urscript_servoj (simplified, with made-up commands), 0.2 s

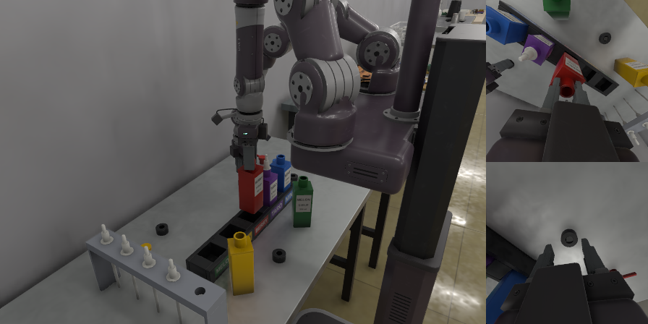R joints -10 58 45 58 0 19 -50, 459 -119 55, 0 0 -100, 87 -49 0, 56. L joints -25 24 30 123 -5 3 -127, 301 78 229, 0 0 -100, -39 92 0, 28. Torso joints 866. Base. Camera -177 809 688, 50 -73 -46, -83 -55 -3
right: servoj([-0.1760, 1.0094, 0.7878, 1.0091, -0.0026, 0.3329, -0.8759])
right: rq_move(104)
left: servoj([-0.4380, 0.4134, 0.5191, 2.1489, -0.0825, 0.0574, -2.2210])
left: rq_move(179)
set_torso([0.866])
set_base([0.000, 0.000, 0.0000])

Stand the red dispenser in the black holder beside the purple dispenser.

right: servoj([-0.1760, 1.0083, 0.7887, 1.0102, -0.0025, 0.3317, -0.8760])
left: servoj([-0.4380, 0.4189, 0.5289, 2.1406, -0.0907, 0.0501, -2.2096])
left: rq_move(206)
